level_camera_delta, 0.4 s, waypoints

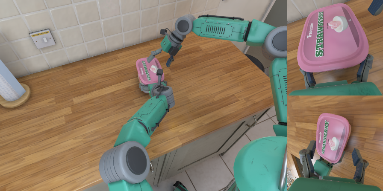R 73 668 668, -46 88 -12, 86 48 20, 96. L 43 752 609, -19 58 79, 97 0 23, 100. Base. Camera 792, 0 81 58, 100 0 0

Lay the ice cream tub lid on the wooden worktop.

R467511493511500455520 L500500500500500500490 B500500500
